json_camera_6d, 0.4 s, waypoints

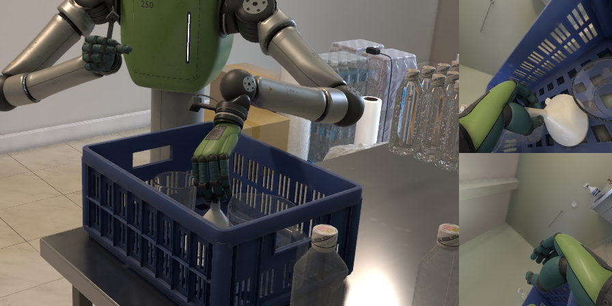R -236 -226 1526, 69 12 -71, -71 -9 -70, 24, tips 15 27 124, 21 66 125, 4 66 125, -13 68 121, -27 69 109. L -29 81 1393, 13 98 17, 57 -22 79, 11, tips 14 -34 124, 20 -61 126, 4 -60 125, -13 -55 122, -28 -57 110. Camera 692, 6 -94 -35
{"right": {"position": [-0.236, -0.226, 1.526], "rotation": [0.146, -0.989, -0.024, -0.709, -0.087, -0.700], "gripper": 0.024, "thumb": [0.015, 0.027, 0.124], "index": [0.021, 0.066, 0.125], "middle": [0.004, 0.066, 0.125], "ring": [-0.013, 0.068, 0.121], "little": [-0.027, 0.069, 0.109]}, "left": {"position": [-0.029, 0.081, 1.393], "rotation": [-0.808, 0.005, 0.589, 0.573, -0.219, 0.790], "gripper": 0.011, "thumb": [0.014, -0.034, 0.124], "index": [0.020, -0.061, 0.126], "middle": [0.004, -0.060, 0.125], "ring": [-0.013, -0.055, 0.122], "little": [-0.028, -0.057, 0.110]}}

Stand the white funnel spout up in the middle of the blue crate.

{"right": {"position": [-0.236, -0.226, 1.526], "rotation": [0.146, -0.989, -0.024, -0.709, -0.088, -0.700], "gripper": 0.025, "thumb": [0.015, 0.027, 0.124], "index": [0.021, 0.066, 0.125], "middle": [0.004, 0.066, 0.125], "ring": [-0.012, 0.068, 0.121], "little": [-0.027, 0.069, 0.109]}, "left": {"position": [-0.030, 0.090, 1.397], "rotation": [-0.809, 0.005, 0.588, 0.573, -0.219, 0.790], "gripper": 0.000, "thumb": [0.016, -0.051, 0.118], "index": [0.020, -0.049, 0.121], "middle": [0.004, -0.054, 0.122], "ring": [-0.013, -0.055, 0.122], "little": [-0.027, -0.057, 0.110]}}
